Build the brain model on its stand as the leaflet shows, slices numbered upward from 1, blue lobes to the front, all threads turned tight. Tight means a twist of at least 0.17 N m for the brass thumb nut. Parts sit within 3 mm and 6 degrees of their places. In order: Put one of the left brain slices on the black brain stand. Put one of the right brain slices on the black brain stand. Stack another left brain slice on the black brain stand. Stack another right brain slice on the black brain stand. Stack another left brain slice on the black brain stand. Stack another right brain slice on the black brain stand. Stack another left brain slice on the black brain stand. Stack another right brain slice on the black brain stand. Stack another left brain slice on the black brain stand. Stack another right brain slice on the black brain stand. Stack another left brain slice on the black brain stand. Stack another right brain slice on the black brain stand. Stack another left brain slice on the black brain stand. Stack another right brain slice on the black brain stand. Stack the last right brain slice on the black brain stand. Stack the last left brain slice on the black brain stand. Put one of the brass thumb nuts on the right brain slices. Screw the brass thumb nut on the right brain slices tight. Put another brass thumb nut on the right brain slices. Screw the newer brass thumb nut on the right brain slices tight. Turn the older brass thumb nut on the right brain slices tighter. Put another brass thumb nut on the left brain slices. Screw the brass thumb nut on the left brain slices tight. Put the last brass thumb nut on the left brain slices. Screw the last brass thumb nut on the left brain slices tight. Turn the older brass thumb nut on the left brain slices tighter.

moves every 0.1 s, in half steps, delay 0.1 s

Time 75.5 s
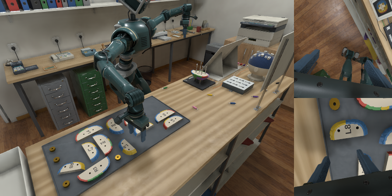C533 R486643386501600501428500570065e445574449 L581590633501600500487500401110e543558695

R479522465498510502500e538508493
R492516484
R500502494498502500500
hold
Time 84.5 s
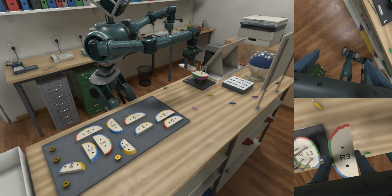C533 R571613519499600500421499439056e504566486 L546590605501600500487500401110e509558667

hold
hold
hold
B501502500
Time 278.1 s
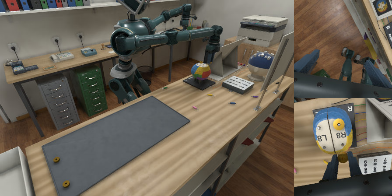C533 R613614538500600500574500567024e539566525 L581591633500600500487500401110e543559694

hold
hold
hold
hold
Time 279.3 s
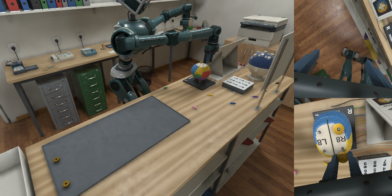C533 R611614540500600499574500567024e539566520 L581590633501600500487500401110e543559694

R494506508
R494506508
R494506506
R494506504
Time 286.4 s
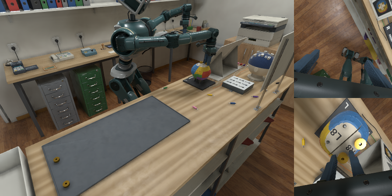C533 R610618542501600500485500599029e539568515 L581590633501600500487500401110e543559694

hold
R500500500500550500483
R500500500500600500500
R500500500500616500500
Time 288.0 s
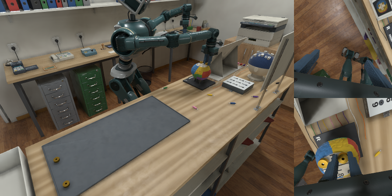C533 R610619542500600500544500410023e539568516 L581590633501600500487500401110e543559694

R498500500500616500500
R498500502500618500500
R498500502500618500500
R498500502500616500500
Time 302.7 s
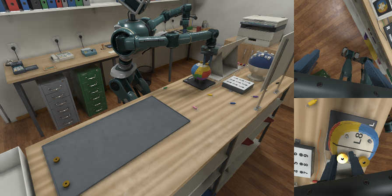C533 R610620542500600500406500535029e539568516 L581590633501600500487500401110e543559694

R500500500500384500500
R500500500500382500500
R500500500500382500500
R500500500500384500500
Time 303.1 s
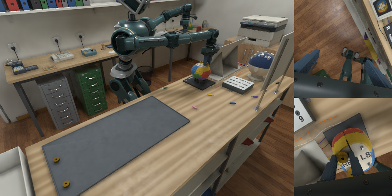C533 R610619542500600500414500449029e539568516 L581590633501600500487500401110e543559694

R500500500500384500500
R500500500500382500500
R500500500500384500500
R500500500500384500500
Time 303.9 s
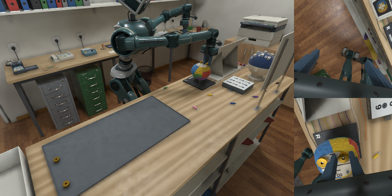C533 R609619542500600500569500428029e539568516 L581590633501600500487500401110e543559694

R502500500500382502500
R502500500500384502500
R500500502500384500500
R500500500500384500500
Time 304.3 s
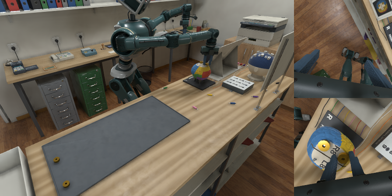C533 R610619542500600500600500509029e539569517 L581590633501600500487500401110e543559694

R500500498500384500500
R500500500500382500500
R500500500500382500500
R500500500500384500500
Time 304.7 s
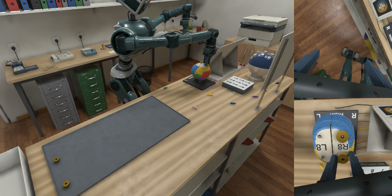C533 R610619542500600500555500583029e539569516 L581590633501600500487500401110e543559694

R500500500500392500500
R500500500500432502500
hold
hold
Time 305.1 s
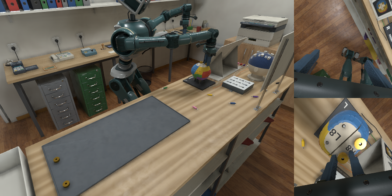C533 R610619542500600500485500599029e539569516 L581590633501600500487500401110e543559694

hold
R500500500498550498471
R500500500498598498500
R500500498500612500500
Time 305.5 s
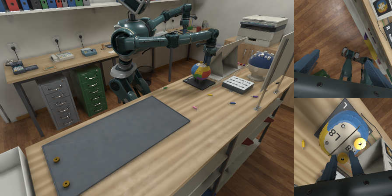C533 R610619542500600500499500600028e539569516 L581590633501600500487500401110e543559694

R500500500502614500500
R500500500500616500500
R500500500500616500500
R500500500500614498500
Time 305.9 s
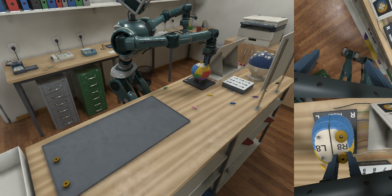C533 R610619542500600500576501565022e539569517 L581590633501600500487500401110e543559694

R500500500500614498500
R498500500500616498500
R498500500500616498500
R498500500500614500500
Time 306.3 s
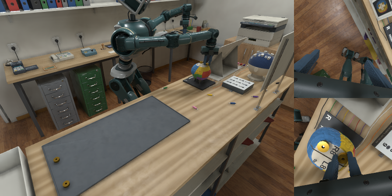C533 R610620542500600500598500482022e539569516 L581590633501600500487500401110e543559694

R498500500500614500500
R498500500500616500500
R498500500500616500500
R498500500500616500500
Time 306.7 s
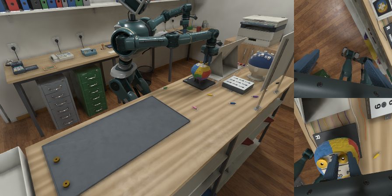C533 R610620542500600500549500413022e539568517 L581590633501600500487500401110e543559694

R498502500500616500500
R498502502500616500500
R498502502500616500500
R498502502500616500500
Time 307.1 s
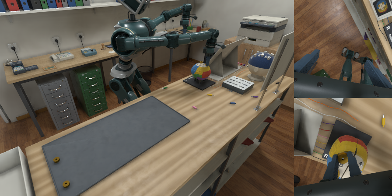C533 R610620542500600500464500407022e539568517 L581590633501600500487500401110e543559694

R498502502500616500500
R498502502500616500500
R498502502500612500500
R498502502500594500500
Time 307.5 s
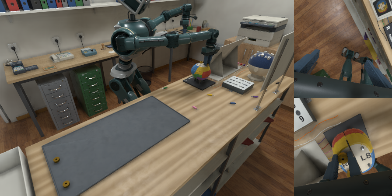C533 R610620542500600500405500468022e539568516 L581590633501600500487500401110e543559694

R498502502500576500500
R498502502500568500500
R498500502500566500500
R498500502500566500500
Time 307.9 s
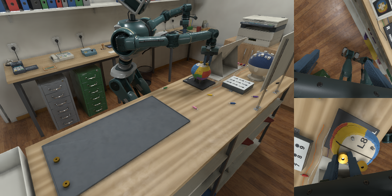C533 R610620542500600500404500529022e539568516 L581590633501600500487500401110e543559694

R498500502500566500500
R498500502500566500500
R498500502500560500500
R498500502500538500500
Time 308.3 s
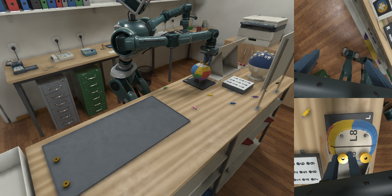C533 R610620542500600500429500570023e539568516 L581590633501600500487500401110e543559694

R500500502500516500500
hold
hold
R498500502502454500510
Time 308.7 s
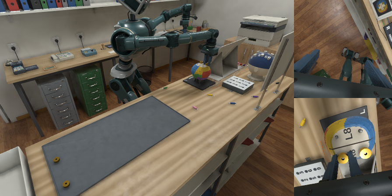C533 R610620542500600499442501581024e539568516 L581590633501600500487500401110e543559694

R498500502502408500506
R500500500500392500500
R502500498500392500500
R500500500500390500500
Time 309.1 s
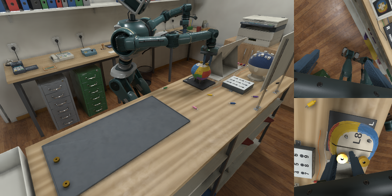C533 R610620542500600500408500538030e539568516 L581590633501600500487500401110e543559694

R500500500498390500500
R500500500498390500500
R500502500500390500500
R500502500500392500500
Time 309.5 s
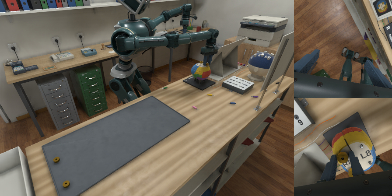C533 R610620542500600500410500456030e539568516 L581590633501600500487500401110e543559694

R500500498500390500500
R500500500500390502500
R500500500500398500500
R500500502500436500500
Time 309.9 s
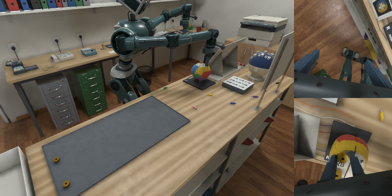C533 R610620542500600500473500404030e539568516 L581590633501600500487500401110e543559694

hold
R500500500
hold
R500500500500502500470
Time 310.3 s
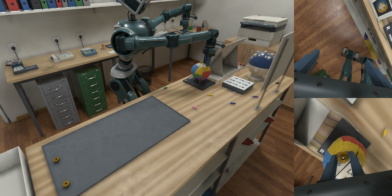C533 R610620542500600500501500400030e539569516 L581590633501600500487500401110e543559694

R500500500500510500500
R500500500500522500500
R500500502500540500500
R500500502500556500500
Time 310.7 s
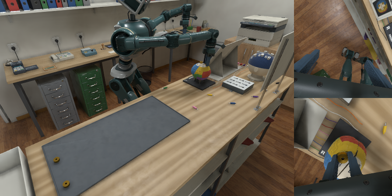C533 R610620542500600500489500401024e539569516 L581590633501600500487500401110e543559694

R500500500500564500500
R500500500500566498500
R500500500500564498500
R500500500500564500500
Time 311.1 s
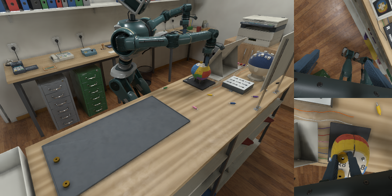C533 R610620542500600500444500417023e539568516 L581590633501600500487500401110e543559694

R500500500500564500500
R500500500500562500500
R502500498500540500500
hold
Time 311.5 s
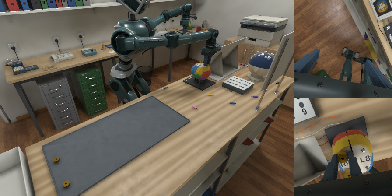C533 R610620542500600500415500448024e539568516 L581590633501600500487500401110e543559694

R500500500500504500500
hold
hold
R500500500500502500510
R500500500500502500509
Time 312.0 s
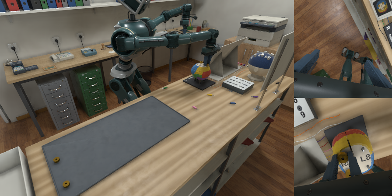C533 R610620542500600500413500451024e539568516 L581590633501600500487500401110e543559694

hold
R500500500
R500498500500496500500
R500494500500474500500
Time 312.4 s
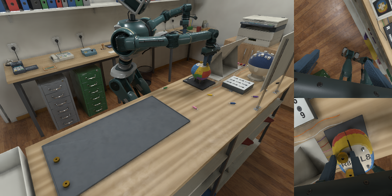C533 R610620542500600500413500451033e539568516 L581590633501600500487500401110e543559694

R500488500500452500500
R500484500500438500500
R500484500500434500500
R496488504500430500500
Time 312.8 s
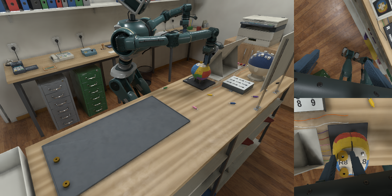C533 R610617542500600500437500422033e539567516 L581590633501600500487500401110e543559694

R492492510500422500500
R488494514500414500500
R486498518500406500500
R485500520500402502500
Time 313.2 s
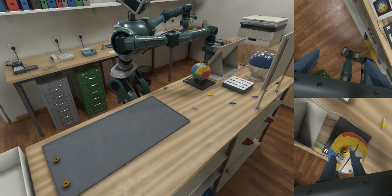C533 R608615544500600500495500400033e539566515 L581590633501600500487500401110e543559694

R483500520500400502500
R483500520500400500500
R484500518500402500500
R486502518500406500500
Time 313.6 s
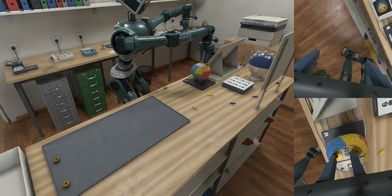C533 R604615549500600500566500425033e539566513 L581590633501600500487500401110e543559694

R486502516500412500500
R492506510500420502500
R498512504500428502500
R500514500500432500500
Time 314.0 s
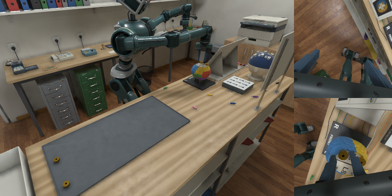C533 R602616552500600500598500480033e539566512 L581590633501600500487500401110e543559694

R500512500500434500500
R500512500500440500500
R500510500500450500500
R500506498500470500500
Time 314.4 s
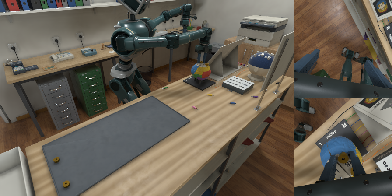C533 R602619552500600499596500528033e539568512 L581590633501600500487500401110e543559694

hold
R500500500
hold
R500500500500508500467
R500500500500548500500
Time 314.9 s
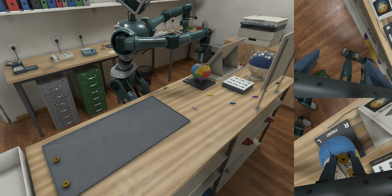C533 R602620552500600500593500536033e539569512 L581590633501600500487500401110e543559694

R500500500500588500500
R500500500500606500500
R498500500500610500500
R498500500500610500500
